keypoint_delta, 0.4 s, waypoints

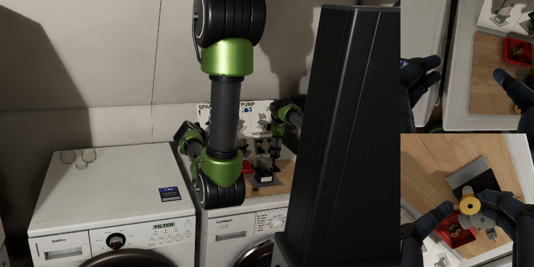R 345 636 1276, -1 100 -5, -17 -5 -98, 35, tips 0 -27 146, 12 26 147, -12 26 146. L 30 589 1156, -4 74 67, 94 -19 27, 67, tips 0 43 146, 12 -41 146, -12 -42 147. Base. Camera 772, 1 40 92, 100 -3 0

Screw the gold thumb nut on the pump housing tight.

R500500500498501492502502510t500505500i500495500m500495500 L500500500504499501495501499i500499500m500499500 B500500500
